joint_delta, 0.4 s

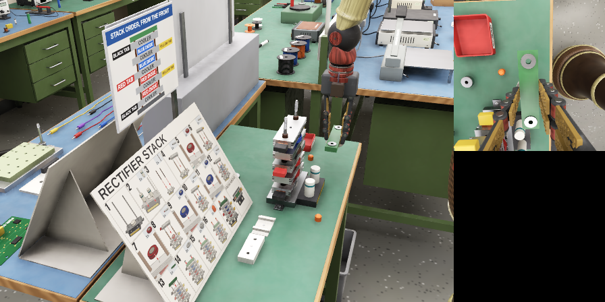R joints 42 29 44 90 1 16 -113, 397 -330 108, -1 1 -100, -94 33 1, 31. Torso joints 425. Camera 665 861 703, 3 -88 -48, -100 -2 -2

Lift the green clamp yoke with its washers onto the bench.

R503589498461494448503469
